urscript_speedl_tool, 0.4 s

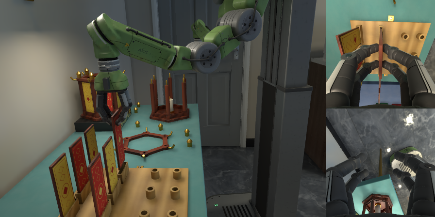R 228 263 1692, 0 100 0, 91 0 -41, 51, tips 18 -33 147, 18 33 147, -18 32 146, -18 -32 146. L -158 253 698, 0 100 0, 99 0 -10, 1, tips 18 8 147, 18 -9 147, -18 -8 146, -18 9 146. Base. Camera 455, -2 31 95, 100 6 0

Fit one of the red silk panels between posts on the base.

speedl(in_tool([-0.001, 0.000, 0.000, 0.00, 0.00, 0.00]), a=5) # right
rq_move(153) # right
set_thumb([0.000, 0.000, 0.000]) # right
set_index([0.000, 0.000, 0.000]) # right
set_middle([0.000, 0.000, 0.000]) # right
set_ring([0.000, 0.000, 0.000]) # right
speedl(in_tool([0.163, 0.019, -0.058, 0.00, 0.00, 0.18]), a=5) # left
rq_move(255) # left
set_thumb([0.000, 0.000, 0.000]) # left
set_index([0.000, 0.000, 0.000]) # left
set_middle([0.000, 0.000, 0.000]) # left
set_ring([0.000, 0.000, 0.000]) # left
set_base([0.000, 0.000, 0.000])
